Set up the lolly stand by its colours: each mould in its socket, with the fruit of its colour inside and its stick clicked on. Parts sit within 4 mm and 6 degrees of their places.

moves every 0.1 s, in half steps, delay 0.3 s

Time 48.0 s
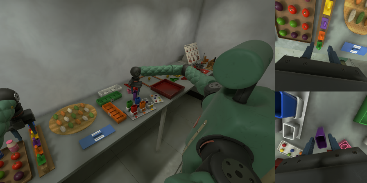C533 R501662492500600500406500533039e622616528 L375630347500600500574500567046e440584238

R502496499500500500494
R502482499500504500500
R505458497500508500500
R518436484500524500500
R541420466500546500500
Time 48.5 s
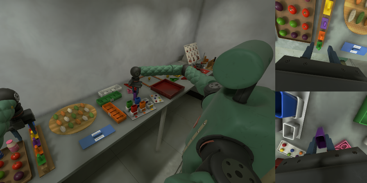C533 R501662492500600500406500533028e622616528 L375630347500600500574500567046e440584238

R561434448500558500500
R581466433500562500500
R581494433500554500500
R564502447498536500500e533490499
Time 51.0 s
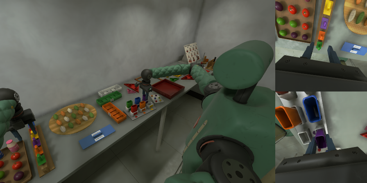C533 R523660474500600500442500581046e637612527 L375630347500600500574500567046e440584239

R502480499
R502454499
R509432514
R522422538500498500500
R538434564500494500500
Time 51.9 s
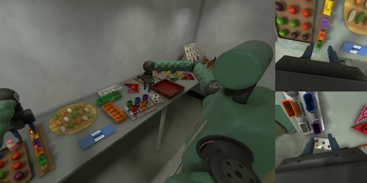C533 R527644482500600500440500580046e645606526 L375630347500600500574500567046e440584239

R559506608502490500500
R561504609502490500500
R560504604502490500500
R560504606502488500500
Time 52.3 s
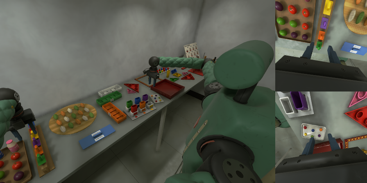C533 R542644508500600499434501575046e670597519 L375630347500600500574500567046e440584239

R560504606500490500500
R560504606500490500500
R560504606502490499500
R560504606502490499500e513504495
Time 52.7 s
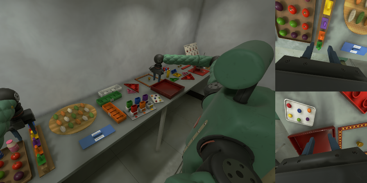C533 R555646532499600499428500569046e682590513 L375630347500600500574500567046e440584239

R560504606502490500500e509506496
R559504608502488500500
R560506604502490499500
R558504606502490500500
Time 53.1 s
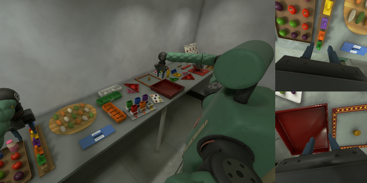C533 R567648552500600499423501564046e687588511 L375630347500600500574500567046e440584239

R558502606500490500500
R560504606500490500500
R558504604502490500500
R556504603502490499500
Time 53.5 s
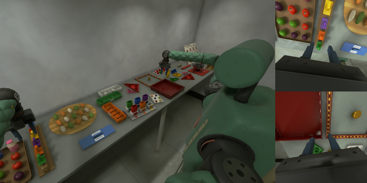C533 R582650580500600499418500557046e688588510 L375630347500600500574500567046e440584239

R555502601502492499500
R548502587
R537500564502498500500
R519498535
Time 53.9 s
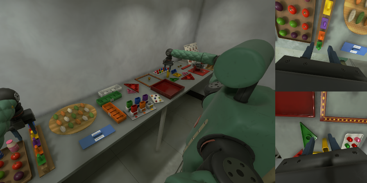C533 R593651600500600499414500551046e685589512 L375630347500600500574500567046e440584238

R506496512
hold
R501496496
hold
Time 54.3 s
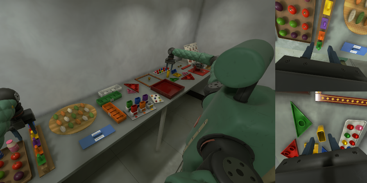C533 R602652616500600499413500549046e679592515 L375630348500600500574500567046e440584238

hold
R501522496
R501544496
R501546496
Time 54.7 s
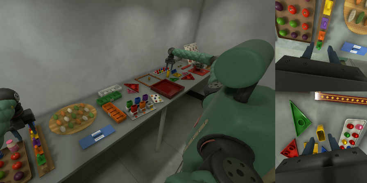C533 R602652615500600500413500549046e680592515 L375630347500600500574500567046e440584238

R502532499
R502514499
hold
hold
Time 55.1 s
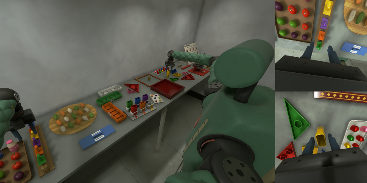C533 R602662615500600499413500549046e679592515 L375630348500600500574500567046e440584238

hold
hold
R500496498500500500477
hold
R501496496
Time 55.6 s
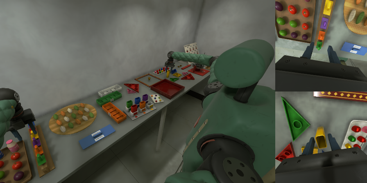C533 R602662615500600500413500549046e679592515 L375630347500600500574500567046e440584238

hold
hold
hold
R500482498502500500494
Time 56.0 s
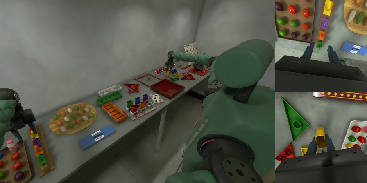C533 R602662615500600499413500549028e679592515 L375630347500600500574500567046e440584238

R501460496500500500500
R497432485
R489408469500502500500
R478404446500506500500e512498494
R466424418500508500500e516500491
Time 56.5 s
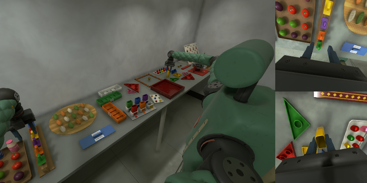C533 R602657615500600499413500549028e680591515 L375630348500600500574500567046e440584238

R457452402500508500500
R452478388498510500500
R452496386498510500500
R451504382498510501500
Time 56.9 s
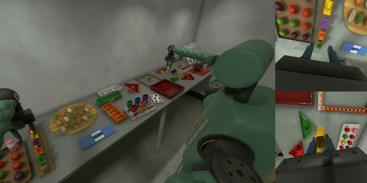C533 R595640601500600500415500553028e687589511 L375630347500600500574500567046e440584238

R451504382500510502500
R449506382500510502500
R449506383498510500500e495510505
R453506384498510500500
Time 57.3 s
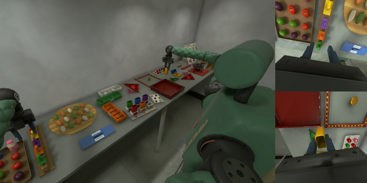C533 R585639578500600500420500559028e692585507 L375630347500600500574500567046e440584239

R451506384498510500500
R452506386498510500500
R449506382498508501500
R451504384500508502500
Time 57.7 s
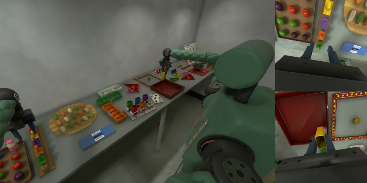C533 R574641553500600501424500565028e692586507 L375630347500600500574500567046e440584239

R449504383500510500500
R451506384498510500500
R451506384498510500500
R451504384500510500500
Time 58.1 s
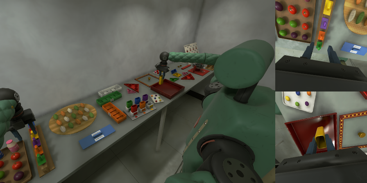C533 R563643528500600501429499570028e687588511 L375630347500600500574500567046e440584239

R451504384500510500500
R453504384498510501500
R452504386498508501500
R452504386500508500500e393548537
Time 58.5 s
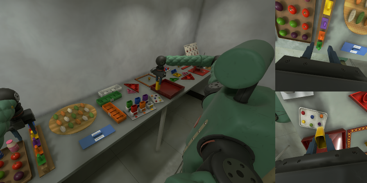C533 R552644504501600501435500576028e675594517 L375630347500600500574500567046e440584239

R452504386500508500500e384546533
R452504386500506500500e374546528
R461504403498504500500e388542521
R471502430e411532512
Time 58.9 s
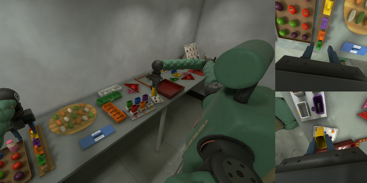C533 R541646479500600501440500580028e655602524 L375630347500600500574500567046e440583239

R485498458
R496498481
hold
hold
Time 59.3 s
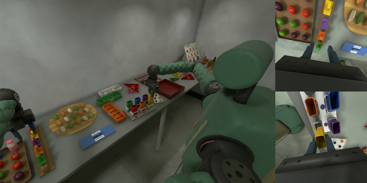C533 R532647461500600500442500581028e638608527 L375630348500600500574500567046e440583239

hold
hold
hold
R500498500
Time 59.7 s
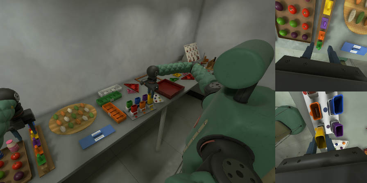C533 R532647460500600500442500581028e638609527 L375630347500600500574500567046e440583238

hold
hold
hold
R502516499
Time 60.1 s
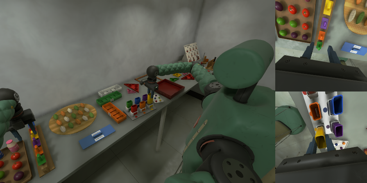C533 R532647460500600500442500581028e638609527 L375630347500600500574500567046e440583238

R504536499
R504544499502498500500
R502540499
R500534498
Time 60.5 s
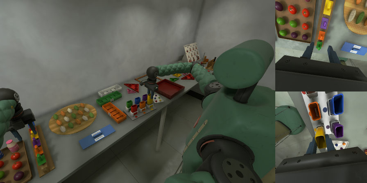C533 R532652460500600500442501581028e638610527 L375630347500600500574500567046e440583239

R500524498
R502512499
hold
hold
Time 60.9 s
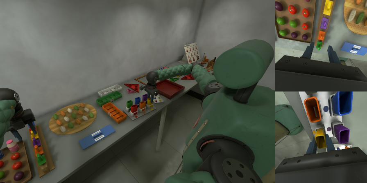C533 R532660461500600500441500581028e639612527 L375630347500600500574500567046e440583238

hold
R500498498500500500500
hold
hold
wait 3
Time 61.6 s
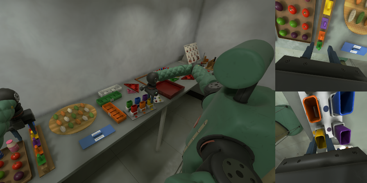C533 R532660461500600500441500581028e640612527 L375630347500600500574500567046e440583239

hold
hold
R500498498500500500513
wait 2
R502496499
hold
R502480499
R502454500500498500500
R514448511500484500500
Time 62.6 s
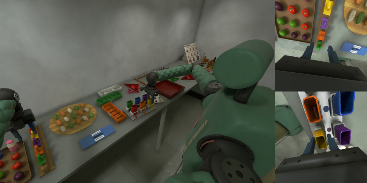C533 R532660461500600500441500581041e640612527 L375630347500600500574500567046e440583239

R531464526500464498500
R543484537500448500500
R546506541500440500500
R544522541500438500500
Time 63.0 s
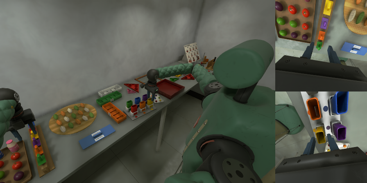C533 R534652463500600500435500576041e644608526 L375630347500600500574500567046e440583239

R542530541500438498500
R540534538500438498500
R542536539500438500500
R541532536500438502500
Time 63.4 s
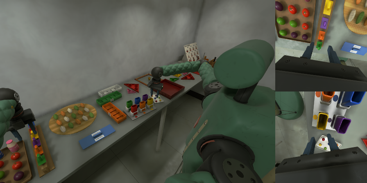C533 R544655472500600500408500540041e661602523 L375630347500600500574500567046e440583238

R543534537500436500500
R539532534500446500500
R532528530502464500500
R522518520502480500500
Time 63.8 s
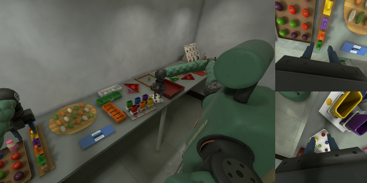C533 R553663480500600500400500494041e674595518 L375630347500600500574500567046e440583239

hold
hold
R500496498
hold
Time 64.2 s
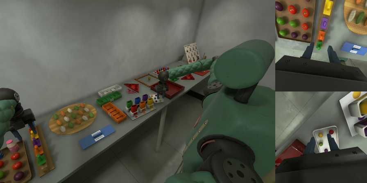C533 R559669486500600500405501470041e680592515 L375630347500600500574500567046e440584239

R500500498500500500483
R500512498
R500524498500500502500
R503526497
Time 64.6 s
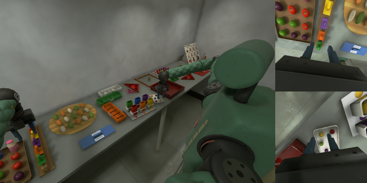C533 R559669486500600500405500470041e680592515 L375630347500600500574500567046e440584239

R503520497
R500510498
hold
hold
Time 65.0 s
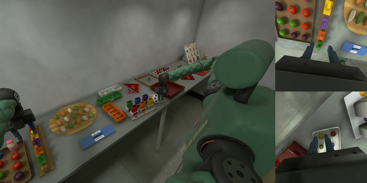C533 R559674486500600500405500470024e679592515 L375630347500600500574500567046e440584239

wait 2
R502498499500500500497
R502498499500500500496
hold
R501496496500500500497
hold
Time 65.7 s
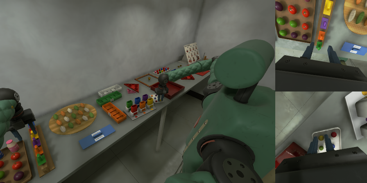C533 R559675486500600500405500470019e679592515 L375630347500600500574500567046e440584239

R500496498
R500492498
R499472498
R495448495
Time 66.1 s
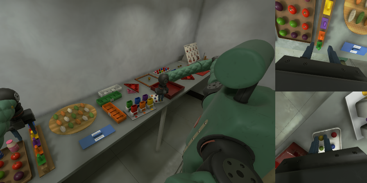C533 R559675486500600500405500470017e679592515 L375630347500600500574500567046e440584239

R485422484
R470408468
R451416447
R433434433
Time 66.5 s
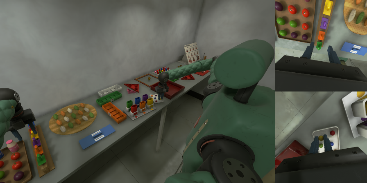C533 R558668485500600500405500470017e679592515 L375630347500600500574500567046e440584239

R422450422e358562547
R422468420e351556539
R427482424e354552530
R444500440
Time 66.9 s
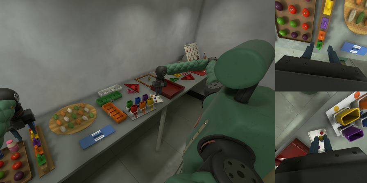C533 R548653476500600500405500470017e667599521 L375630347500600500574500567046e440584239

R475518467
R494520488500500500500
R502512499
hold
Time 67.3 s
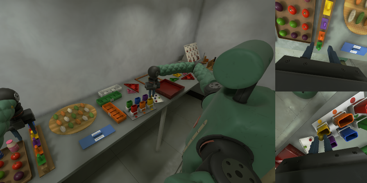C533 R533650461500600500405500470017e639610527 L375630348500600500574500567046e440584239

hold
R500498498500500500509
hold
hold
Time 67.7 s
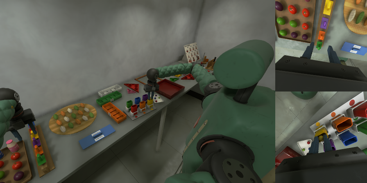C533 R532653461500600500405500470017e639611527 L375630347500600500574500567046e440584238

hold
hold
R505486505500504500500
R513470515500508500500
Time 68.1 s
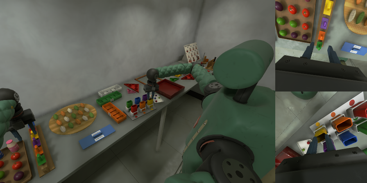C533 R532653461500600500405500470026e639611527 L375630347500600500574500567046e440584238

R524474528502524500500
R535492543502544500500
R540506550500558500500
R537510552500562500500
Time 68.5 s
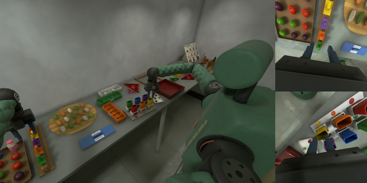C533 R534649463500600500403500475026e644608526 L375630347500600500574500567046e440584239

R535512551500562500500
R536512549500562500500
R538512550500560500500
R538514550500562500500
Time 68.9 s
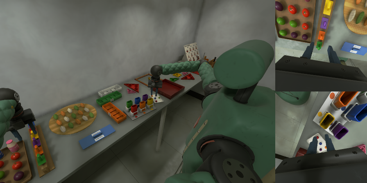C533 R542651474500600500402500518026e660602523 L375630347500600500574500567046e440584239

R534518547500562500500
R535522545502562500500
R533530543502562500500
R530538540500562500500
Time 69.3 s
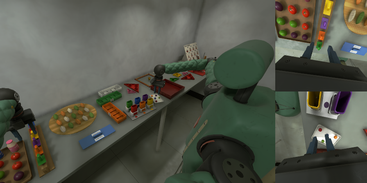C533 R550655485500600500421500561026e673595518 L375630347500600500574500567046e440584239

R522542528500550500500
R515542516500534500500
R506532508500518500500
R501512502
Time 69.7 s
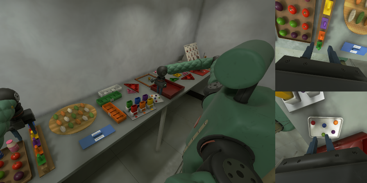C533 R557663495500600500456500590026e681591514 L375630347500600500574500567046e440584239

R502500499
R503496497502500500500
hold
hold
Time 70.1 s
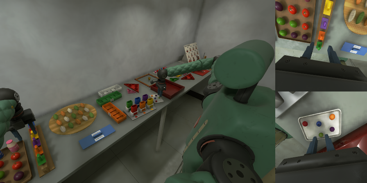C533 R558669497500600499467501594026e681591514 L375630347500600500574500567046e440584239

R500506498
R499520498
R499528496
R501524496
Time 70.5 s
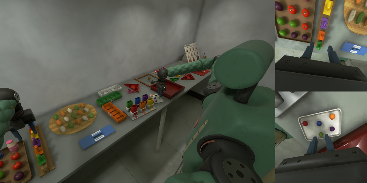C533 R558669496500600500467500594026e681591514 L375630347500600500574500567046e440584239

R500512498500500500500
R500504498
hold
hold
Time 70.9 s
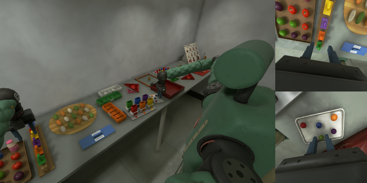C533 R558674496500600500467500594026e680592515 L375630348500600500574500567046e440584239

hold
hold
R501496496500500500497
R501496496500500500496
R500496498
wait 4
R500496498500500500497
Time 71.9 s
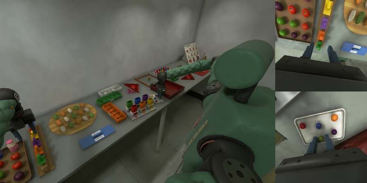C533 R558675496500600500467500594026e680592515 L375630347500600500574500567046e440584239

hold
R502498499500500500497
hold
hold
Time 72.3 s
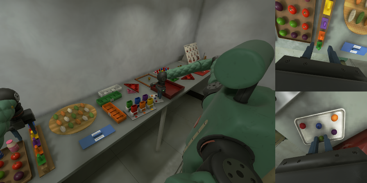C533 R558675496500600500467500594019e680592515 L375630347500600500574500567046e440584239

R501492496
R499472496
R493446494
R473422482
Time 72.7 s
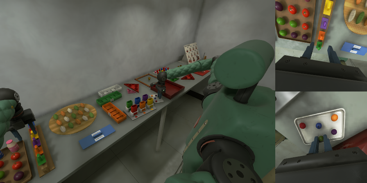C533 R558675496500600500467500594017e680592515 L375630347500600500574500567046e440584239

R451412464
R428422448
R414438439e376558547
R405454433e357562543
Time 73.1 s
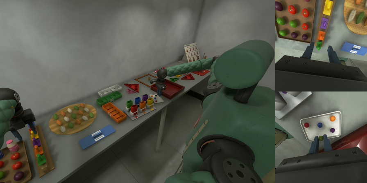C533 R554662494500600500467500594017e676594517 L375630347500600500574500567046e440584239

R398462427e341558539
R397474423e335558530
R400476428
R402482428
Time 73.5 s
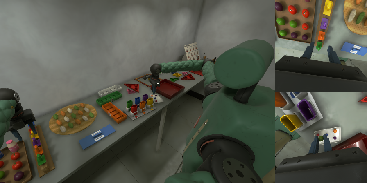C533 R535651481500600499467501594017e649606525 L375630348500600500574500567046e440584239

R402488426
R401492430
R401498430
R417512440
